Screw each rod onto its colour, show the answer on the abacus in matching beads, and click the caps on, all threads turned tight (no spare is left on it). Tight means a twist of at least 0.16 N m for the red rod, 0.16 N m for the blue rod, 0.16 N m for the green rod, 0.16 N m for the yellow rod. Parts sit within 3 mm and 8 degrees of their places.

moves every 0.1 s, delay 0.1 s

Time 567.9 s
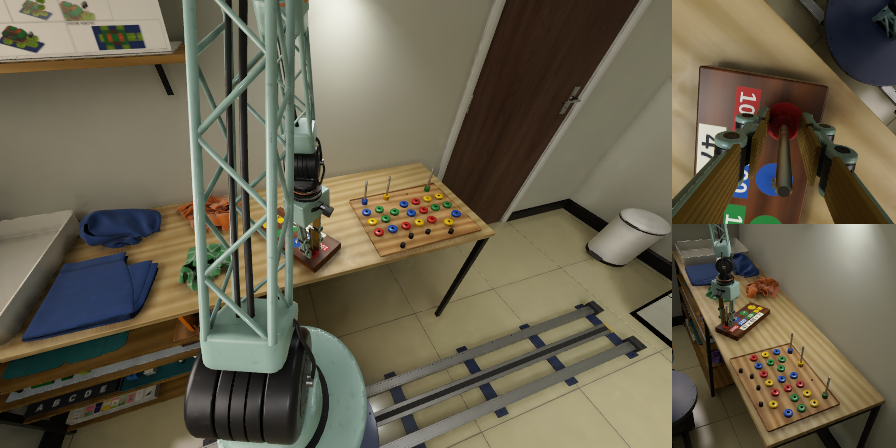C544 R477667392500600500445500416035e476467366 E392544

R500500500500457500500
R500499500500458500500
R500499500500458500500
R500500500500458500500
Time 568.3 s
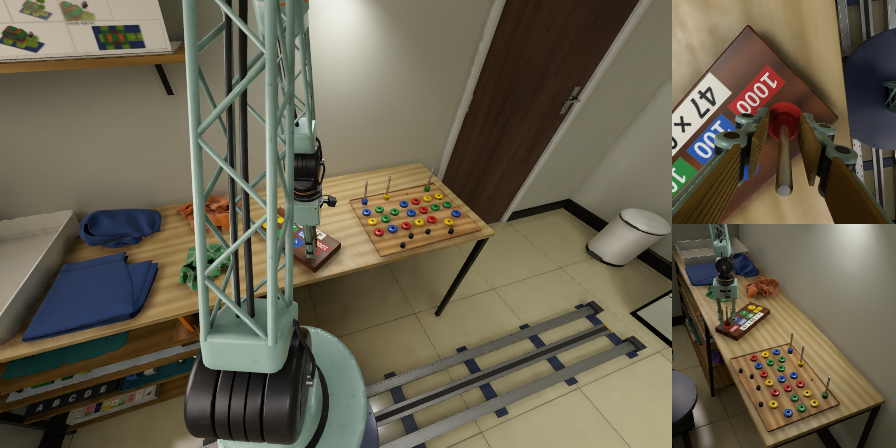C544 R477667392500600500505500400035e476467365 E392544

R500500500500458500500
R500500500500458500500
R500500500500458500500
R500500500500457500500
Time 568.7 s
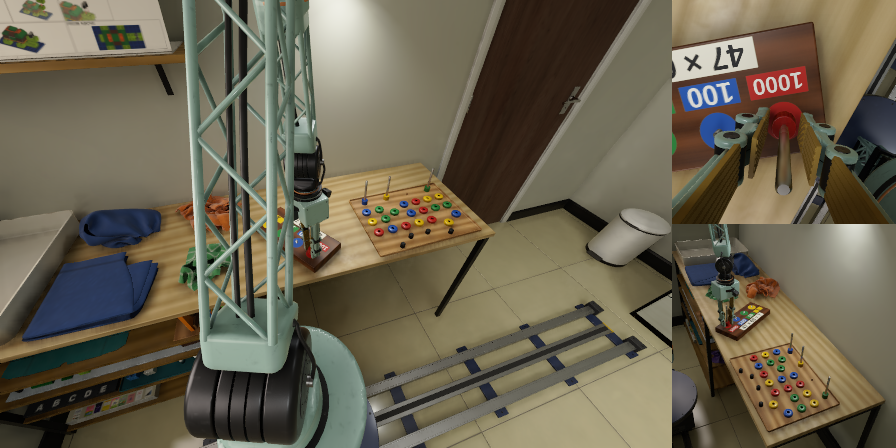C544 R477667392500600500562500421035e476467365 E392544

R500500500500457500500
R500500500500458500500
R500500500500458500500
R500500500500458500500
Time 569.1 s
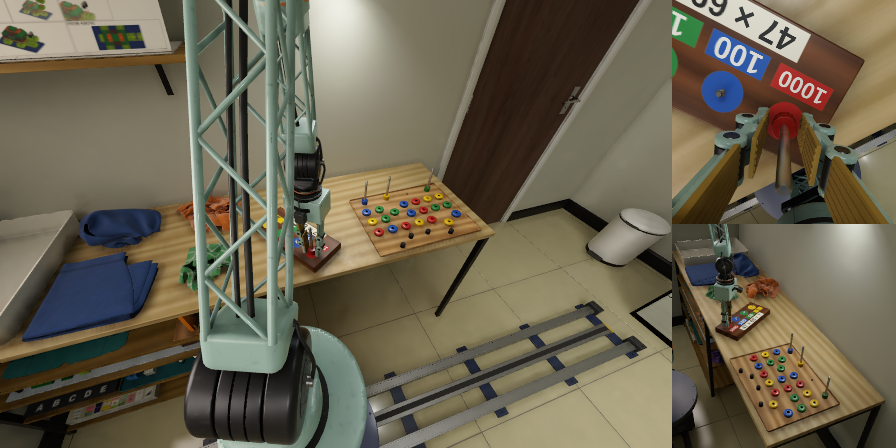C544 R477667392500600500596500473035e476467365 E392544

R500500500500458500500
R500500500500458499500
R500499500500458500500
R500500500500458500500
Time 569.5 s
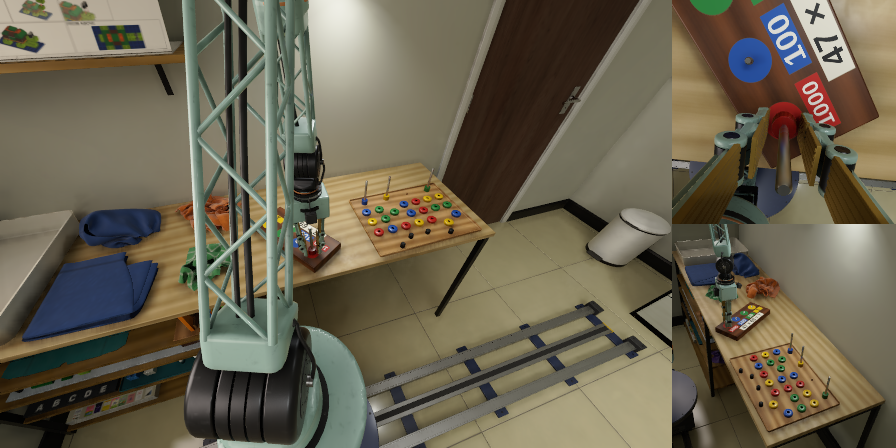C544 R477666392500600500594500534035e476467365 E392544

R501500500500456500500
R500500500500457500500
R500499500500458500500
R500500500500458500500
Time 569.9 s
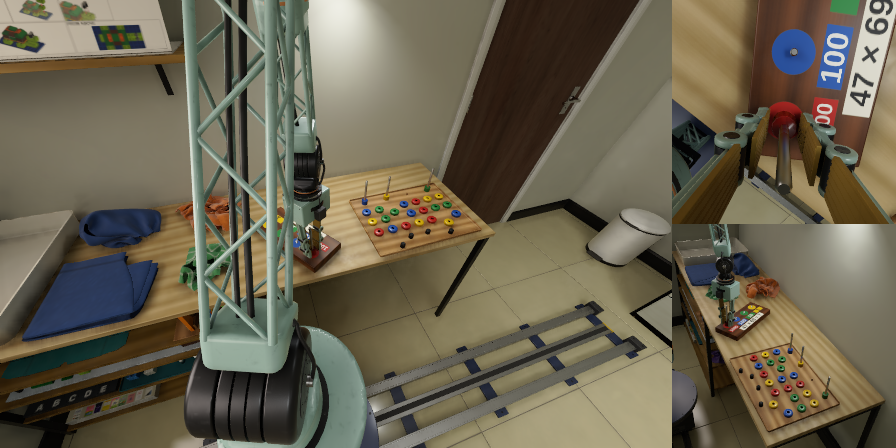C544 R477666392500600500557500582035e476467365 E392544

R500500500500458500500
R500500500500458500500
R500500500500457500500
R500500500500458500500
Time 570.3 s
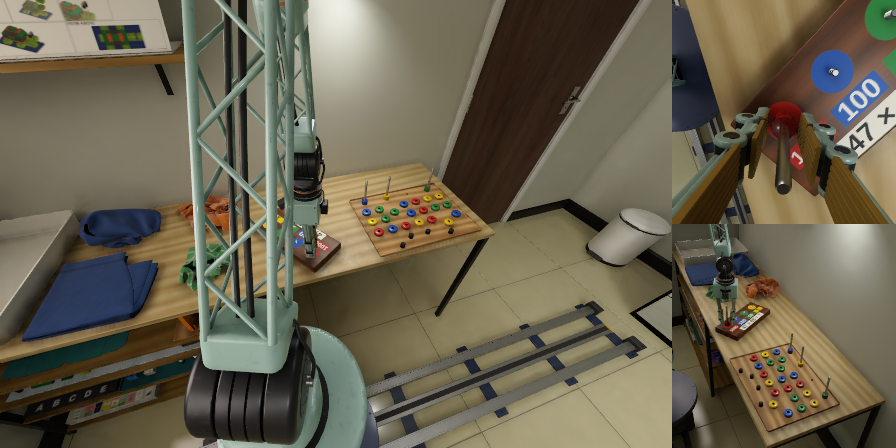C544 R477666392500600500498500600035e476467365 E392544

R500500500500458500500
R500500500500458500500
R500500500500457500500
R500500500500458500500
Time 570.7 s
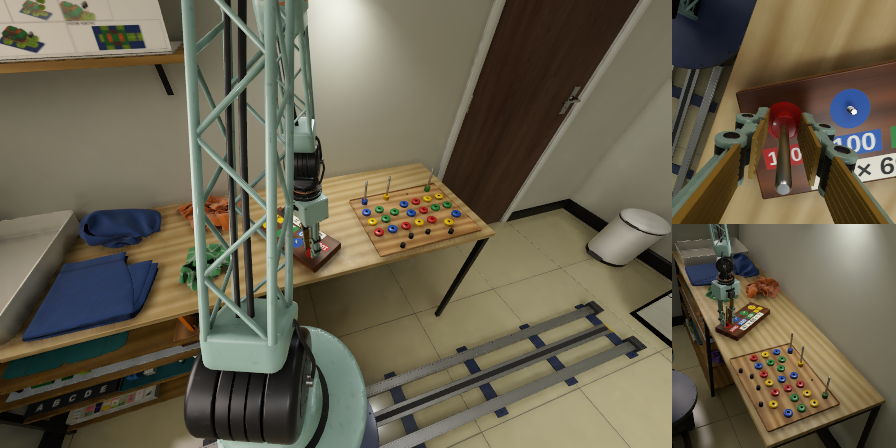C544 R477666392500600500440500580035e476467365 E392544

R500499500500463500500
R500499500500469500484
R500500500500477500500
R500500500500486500500
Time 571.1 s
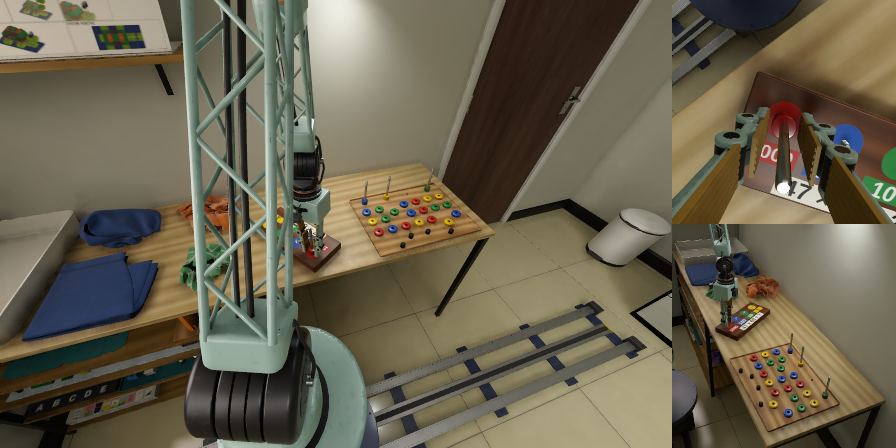C544 R477666392500600500408500540035e476467365 E392544

R500500500500493500500
hold
hold
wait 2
R500500500500518500500
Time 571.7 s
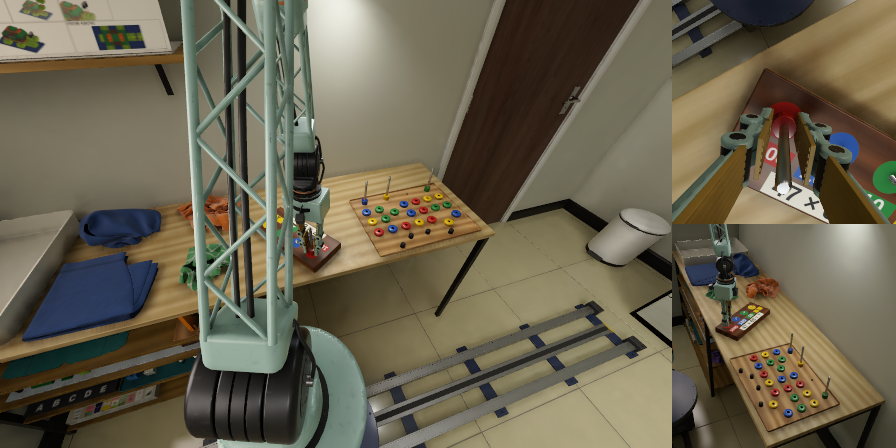C544 R477666392500600500405500531027e476467365 E392544

R500500500500535500500
R500500500500543500500
R500500500500543500500
R500500500500542500500
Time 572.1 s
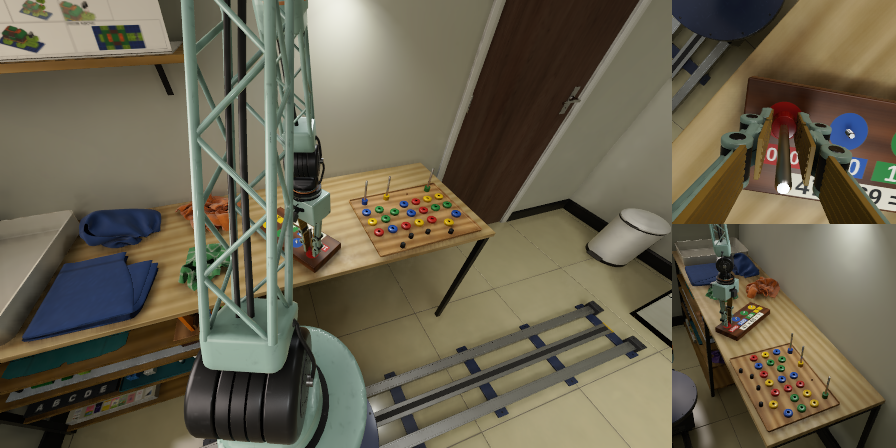C544 R477666392500600500425500566027e476467365 E392544

R500500500500542500500
R500500500500542500500
R500500500500542500500
R500500500500543500500
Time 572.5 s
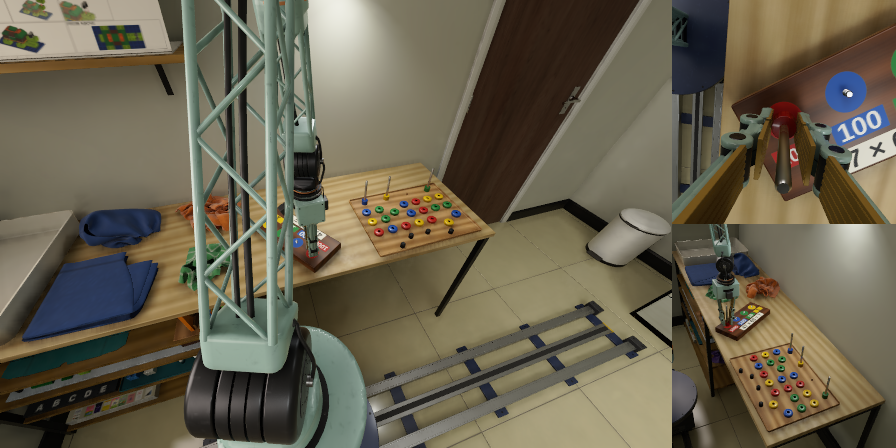C544 R477666392500600500478500597027e476467365 E392544

R500500500500543500500
R500500500500543500500
R500500500500542500500
R500500500500542500500
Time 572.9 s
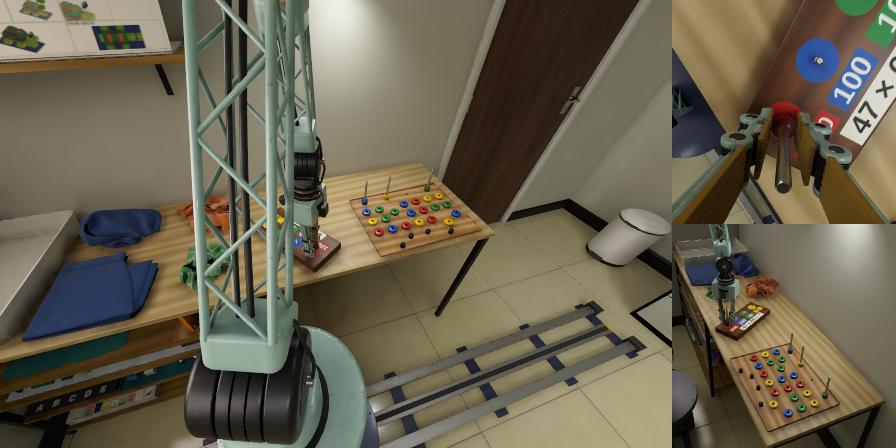C544 R477666392500600500539500592027e476467365 E392544

R500500500500542500500
R500500500500543499500
R500500500500542500500
R500500500500544500500
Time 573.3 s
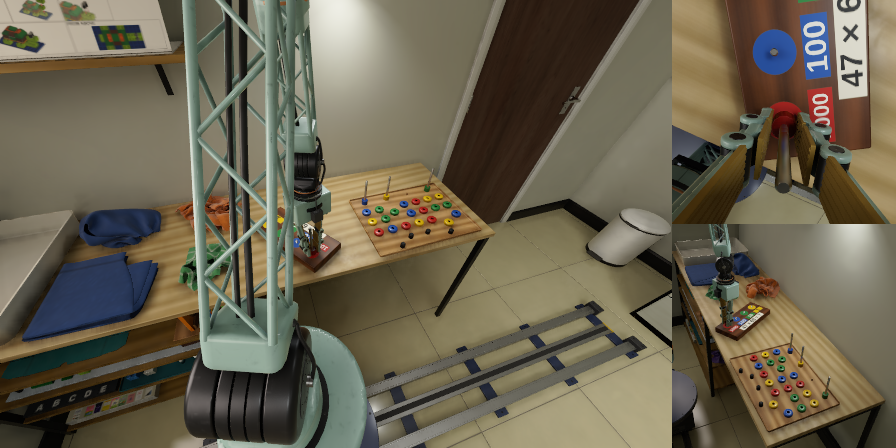C544 R477666392500600500585500553027e476467365 E392544

R500500500500544500500
R500500500500543500500
R500500500500543500500
R500500500500542500500
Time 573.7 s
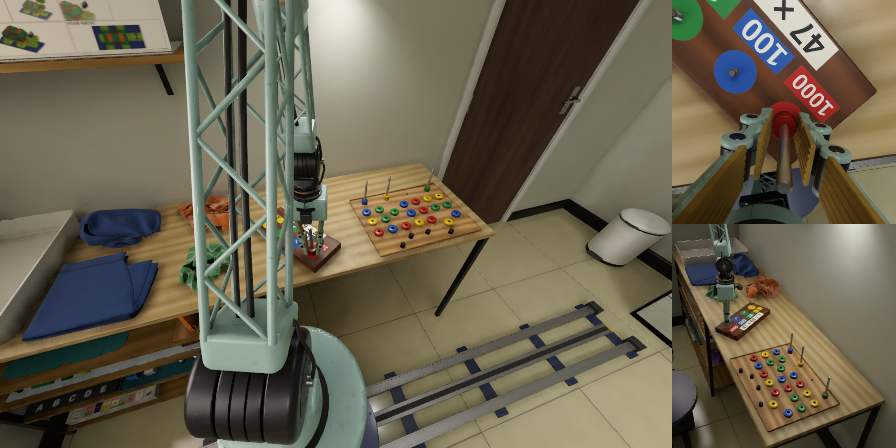C544 R477666392500600500600500492027e476467365 E392544

R500500500500542500500
R500500500500543500500
R500500500500543500500
R500500500500542500500
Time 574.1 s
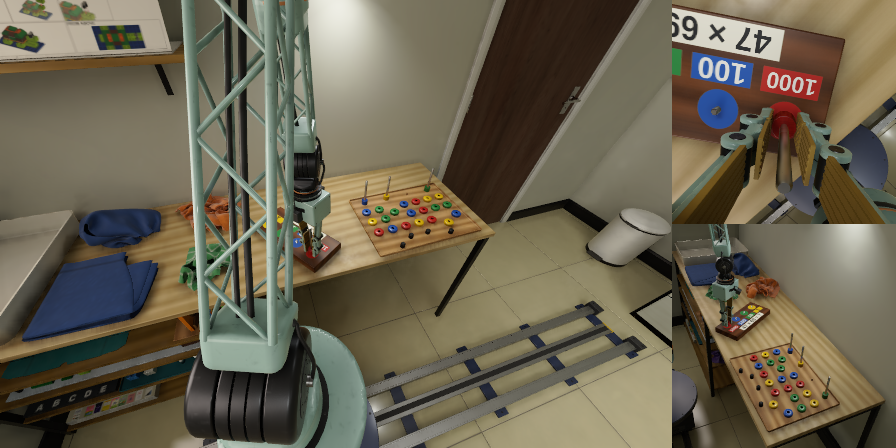C544 R477666392500600500576500435027e476467365 E392544

R500500500500542500500
R500500500500543500500
R500500500500543500500
R500500500500542500500
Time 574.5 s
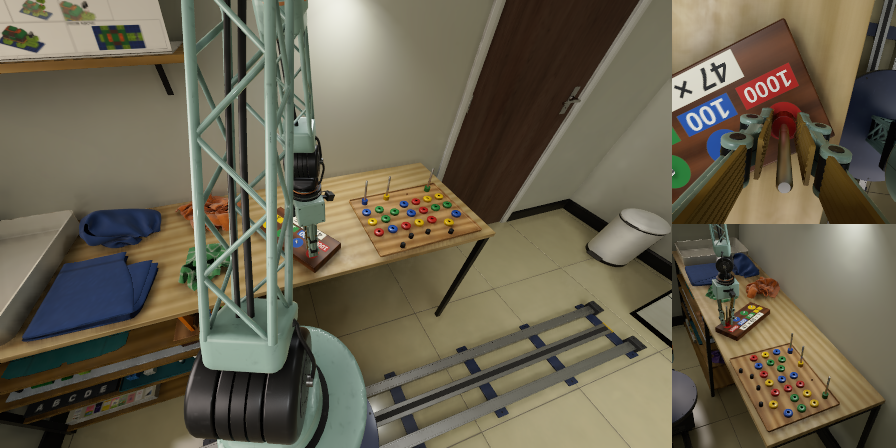C544 R477666392500600500523500403027e476467365 E392544

R500500500500542500500
R500500500500542500500
R500500500500543500500
R500500500500543500500
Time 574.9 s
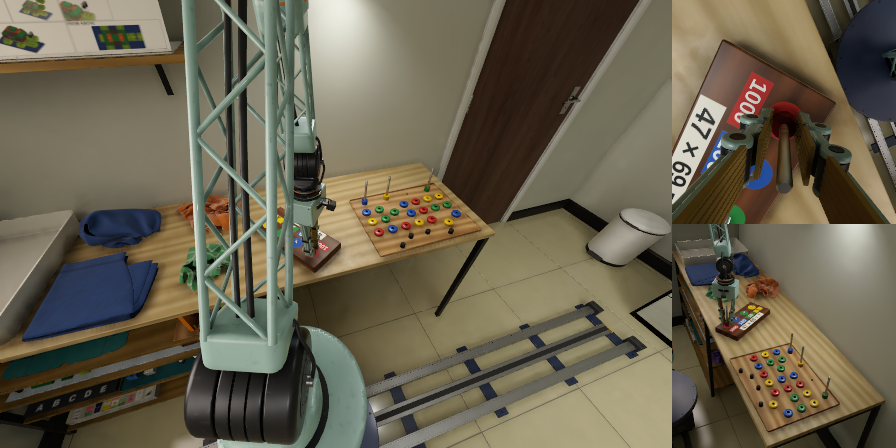C544 R477666392500600500462500407027e476467365 E392544

R500500500500542500500
R500500500500543500500
R500500500500543500500
R500500500500537500510
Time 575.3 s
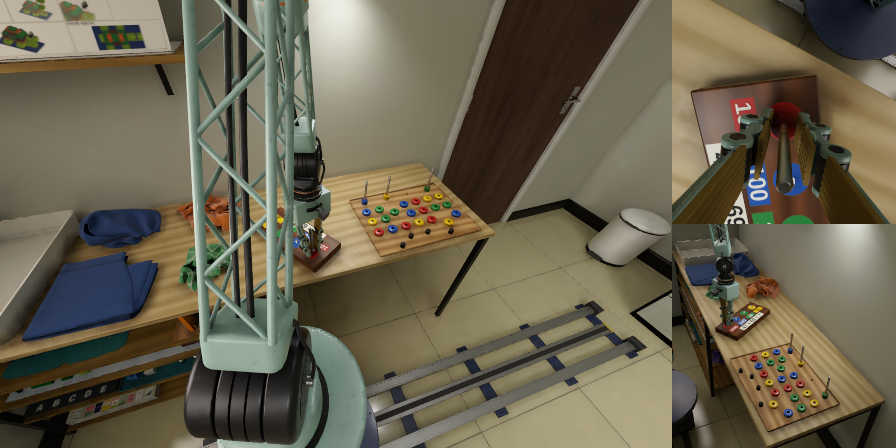C544 R477666392500600500415500447027e476467365 E392544

R500500500500521500508
hold
hold
hold
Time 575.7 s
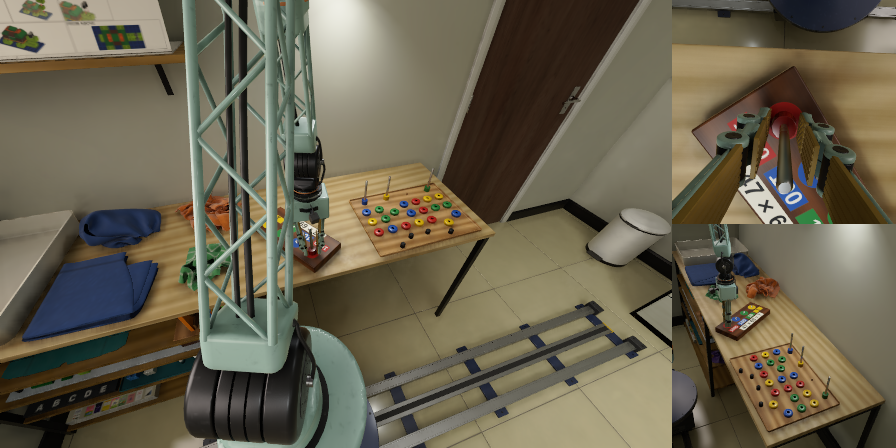C544 R477666392500600500402500480035e476467365 E392544

hold
R500500500500483500500
R500500500500466500500
R500500500500458500500
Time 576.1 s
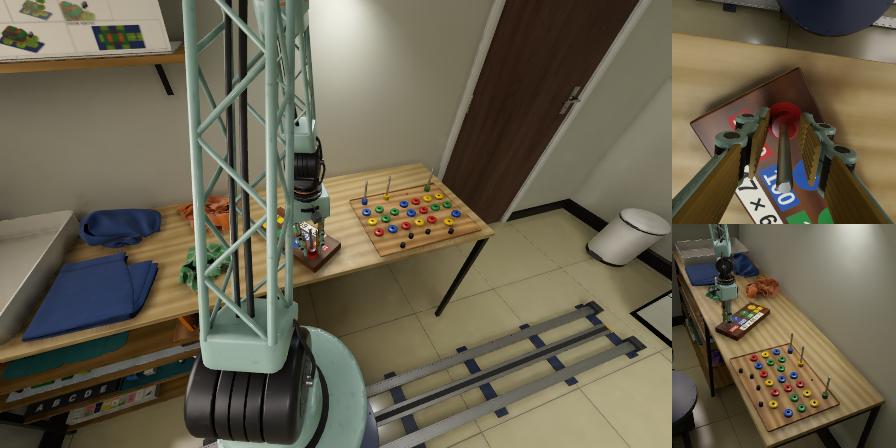C544 R477666392500600500407500464035e476467365 E392544

R500500500500457500500
R500500500500457500500
R500500500500458500500
R500500500500458500500
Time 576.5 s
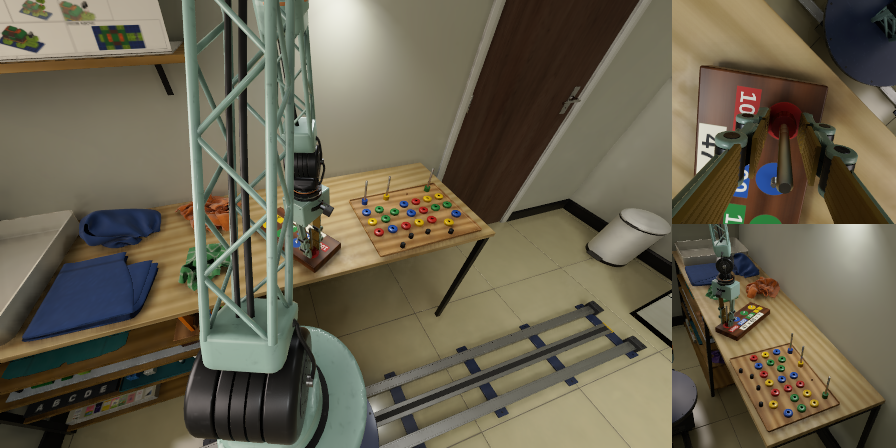C544 R477666392500600500445500416035e476467365 E392544

R500500500500458500500
R500500500500458500500
R500500500500457500500
R500500500500458500500
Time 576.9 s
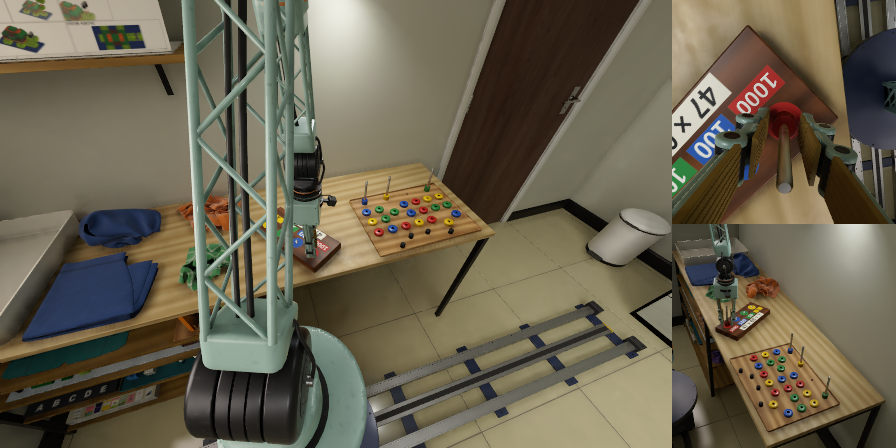C544 R477666392500600500505500400035e476467365 E392544

R500500500500458500500
R500500500500458500500
R500500500500457500500
R500500500500457500500
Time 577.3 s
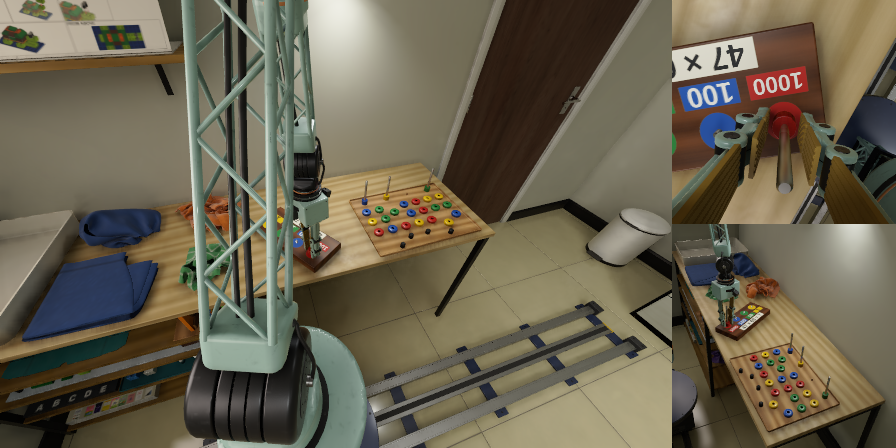C544 R477666392500600500562500421035e476467365 E392544

R500500500500458500500
R500500500500458500500
R500500500500458500500
R500500500500458500500
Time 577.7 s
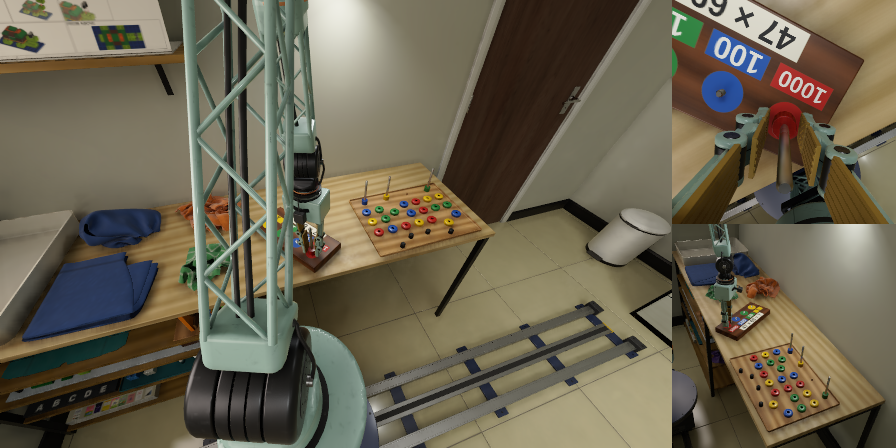C544 R477666392500600500596500473035e476467365 E392544

R500500500500458500500
R500500500500458500500
R500500500500458500500
R500500500500458500500
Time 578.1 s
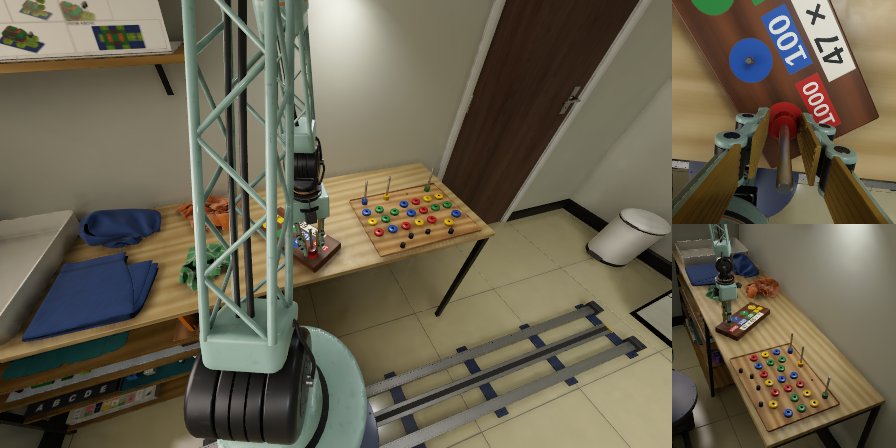C544 R477666392500600500594500534035e476467365 E392544

R500500500500458500500
R500500500500458500500
R500500500500458500500
R500500500500458500500
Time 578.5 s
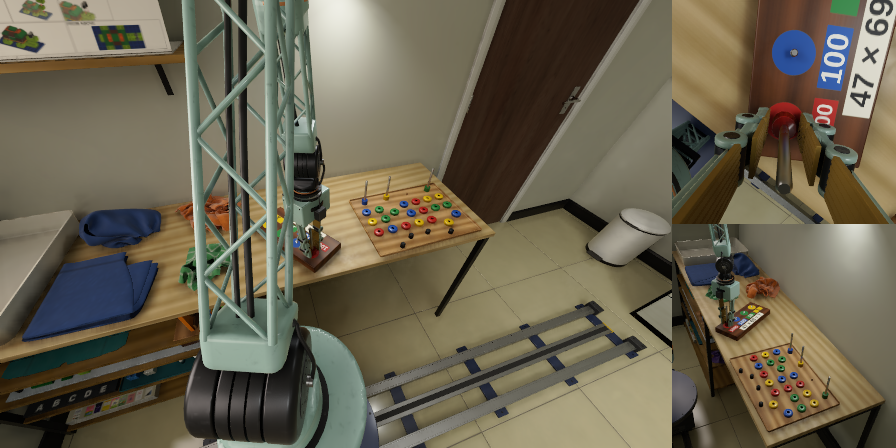C544 R477666392500600500557500582035e476467365 E392544

R500500500500458500500
R500500500500457500500
R500500500500457500500
R500500500500458500500
